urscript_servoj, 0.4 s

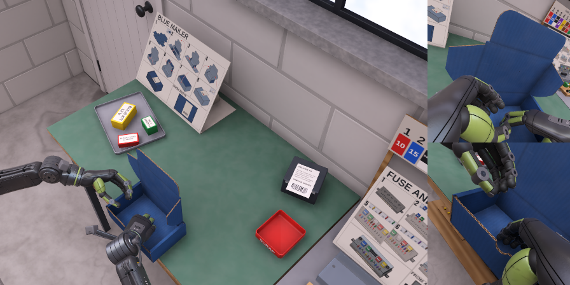R joints 51 25 -72 109 32 -65 57, 438 46 868, -5 23 -97, 90 44 6, 75, tips 15 2 125, 21 92 126, 4 92 125, -13 92 122, -28 94 108. L joints 14 48 -23 118 66 -39 55, 463 118 964, 4 -87 -50, -100 -4 -1, 25, tips 15 -27 124, 21 -67 125, 4 -67 125, -12 -68 122, -36 -78 110. Torso joints 434. Base. Camera 236 -541 2012, 43 47 -77, 74 -67 0
servoj([0.8838, 0.4332, -1.2623, 1.9056, 0.5531, -1.1351, 1.0011]) # right
rq_move(56) # right
set_thumb([0.015, 0.002, 0.125]) # right
set_index([0.021, 0.092, 0.126]) # right
set_middle([0.004, 0.092, 0.125]) # right
set_ring([-0.013, 0.092, 0.122]) # right
set_little([-0.028, 0.094, 0.108]) # right
servoj([0.2522, 0.8376, -0.4059, 2.0573, 1.1518, -0.6805, 0.9675]) # left
rq_move(188) # left
set_thumb([0.015, -0.027, 0.124]) # left
set_index([0.021, -0.067, 0.125]) # left
set_middle([0.004, -0.067, 0.125]) # left
set_ring([-0.012, -0.068, 0.122]) # left
set_little([-0.036, -0.078, 0.110]) # left
set_torso([0.434])
set_base([0.000, 0.000, 0.0000])

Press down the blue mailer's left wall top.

servoj([0.8796, 0.4282, -1.2703, 1.8768, 0.5878, -1.1403, 0.9919]) # right
rq_move(61) # right
set_middle([0.003, 0.087, 0.127]) # right
set_ring([-0.013, 0.093, 0.122]) # right
set_little([-0.028, 0.093, 0.108]) # right
servoj([0.2796, 0.8529, -0.3976, 2.0620, 1.1908, -0.7022, 0.9684]) # left
rq_move(135) # left
set_thumb([0.015, -0.014, 0.124]) # left
set_index([0.021, -0.080, 0.125]) # left
set_middle([0.004, -0.080, 0.125]) # left
set_ring([-0.012, -0.081, 0.122]) # left
set_little([-0.032, -0.087, 0.108]) # left
set_base([0.000, 0.000, 0.0006])
